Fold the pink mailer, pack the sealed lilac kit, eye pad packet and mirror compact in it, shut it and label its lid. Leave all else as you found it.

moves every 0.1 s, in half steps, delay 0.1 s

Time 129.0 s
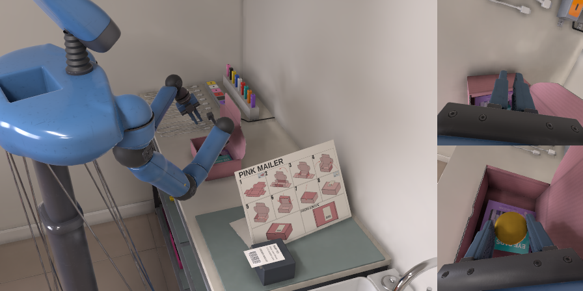C533 R490781695480575563580475555054e464756590 L472777737542590513586456526013e407761672

R494542551492538533500
R499568526496522517500
R501574508499510506500
R500558500
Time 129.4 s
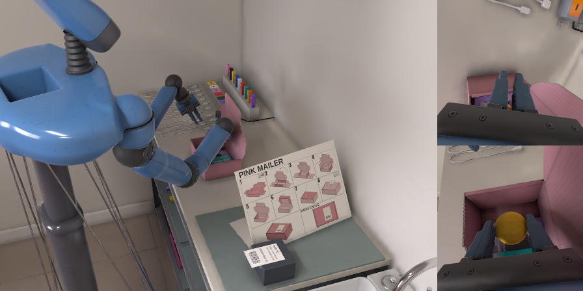C533 R489790706479574564595500531054e465750597 L472777737542590513586456526013e407761672

R500536496
R500516498
hold
hold
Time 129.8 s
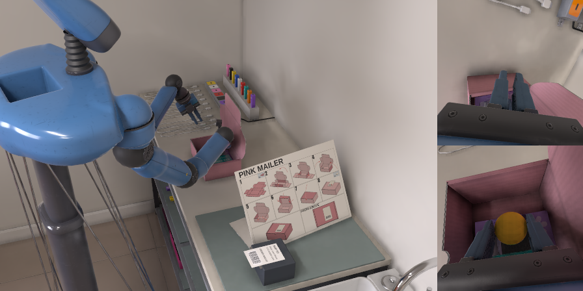C533 R489798706479574564595501530054e465750597 L472777737542590513586456526013e407761672

hold
R500500498500500500517
hold
hold
hold
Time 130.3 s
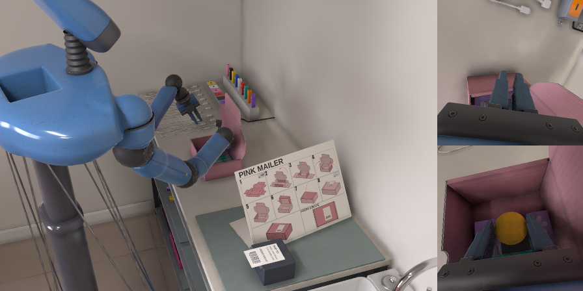C533 R489798706480574564595500530056e465750597 L472777737542590513586456526013e407761672

hold
hold
R500482500
R500450500
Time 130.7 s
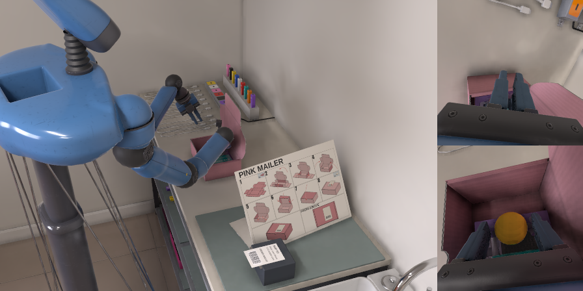C533 R489798706479574564595501530071e465750597 L472777737542590513586456526013e407761672

R501432492503488490500
R502434480507470475500
R505450471512458464500
R506470467513452460500
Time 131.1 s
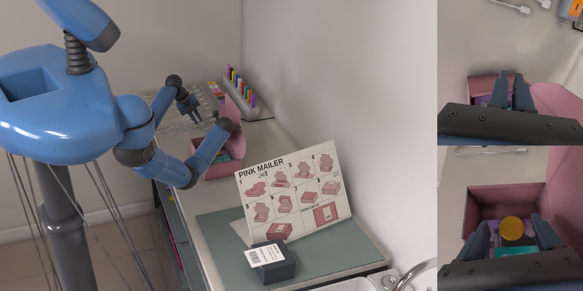C533 R489784703480574564589487544071e465751596 L472777737542590513586456526013e407761672

R506484467513450458500
R504492467513448458500
R504494467513448458500
R504494467513450458500
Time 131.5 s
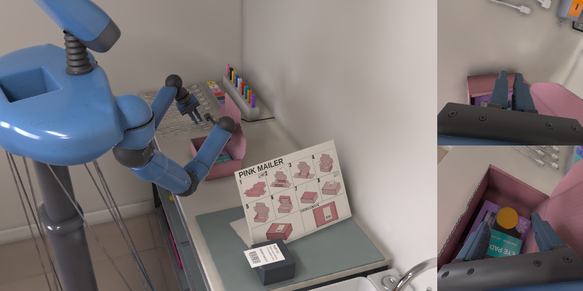C533 R491781696479574563557457570071e465755591 L472777737542590513586456526013e407761672

R504492467513450458500
R504494465511448458500
R504494465511448458500
R504494467511448458500
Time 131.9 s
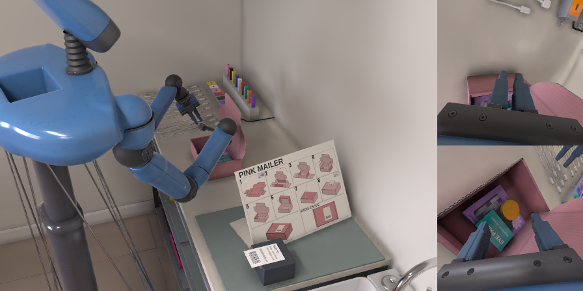C533 R492780688478575562510438578071e464758587 L472777737542590513586456526013e407761672

R506494467511448460500
R506494467513448460500
R504494465513448460500
R504494465511448458500
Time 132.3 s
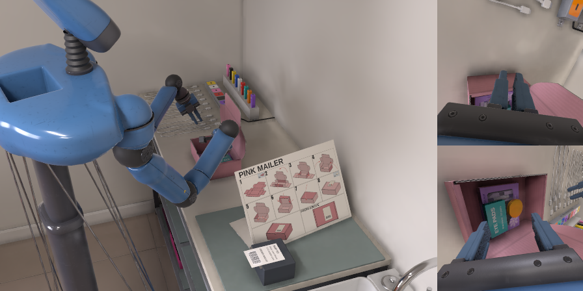C533 R493779681478576561460436566071e464760583 L472777737542590513586456526013e407761672

R504494465511448458500
R504494465511448460500
R506494467511448460500
R506494467511448460500
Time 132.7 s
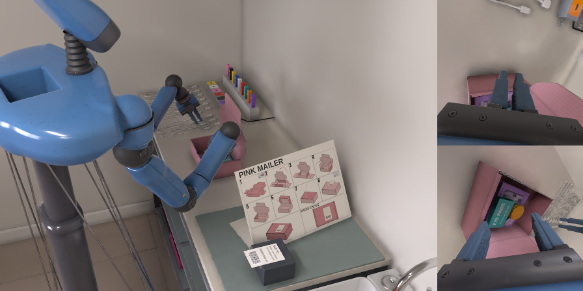C533 R494777673478578559421450536071e464762579 L472777737542590513586456526013e407761672

R504494465512446462500
R504494465512446462500
R506494465512446462500
R504494465512446462500
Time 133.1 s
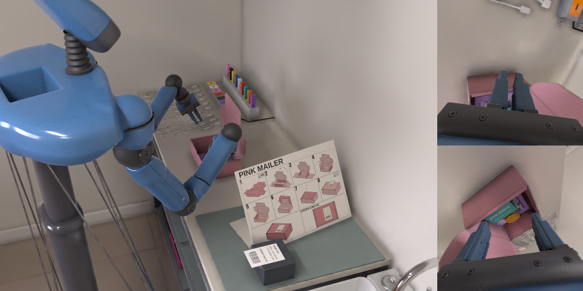C533 R495776666477579557403476495071e464764576 L472777737542590513586456526013e407761672

R504492465512446462500
R504494465512446462500
R504494469510448465500
R505494473509456471500
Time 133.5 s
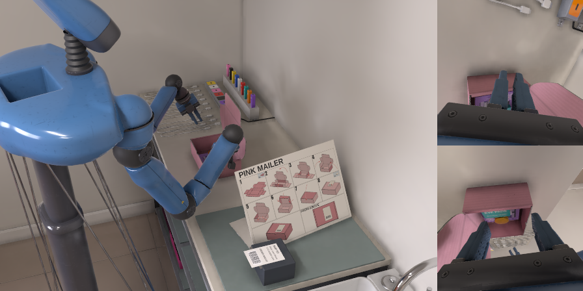C533 R496774658477581555411505455071e464765573 L472777737542590513586456526013e407761672

R503496477505466477500
R502498484504476483500
R501498492503486492500
hold
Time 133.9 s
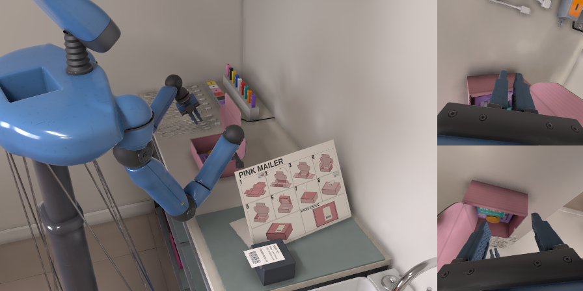C533 R497774654477582553426521436071e464766571 L472777737542590513586456526013e407761672

hold
R500500500500500500500
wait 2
R500496498 L500496500
R500486500e500488500 L500486500e500488500
R500472500e500472500 L500472500e500472500
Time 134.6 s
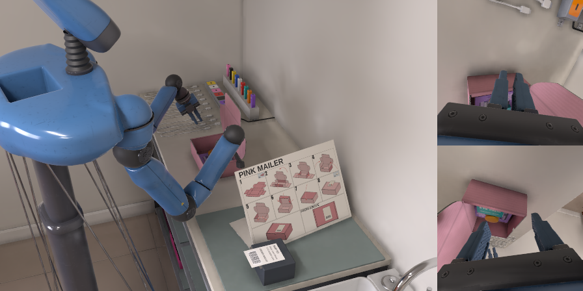C533 R497773653477582553427521435071e464766571 L472777737542590513586456526013e407761672

R500460500e500462500 L500460498e500462500
R498452498e502458502 L498452498e502458502
R498452498e502458502 L500450498e502458502
R500454500e502458502 L500454500e502458502
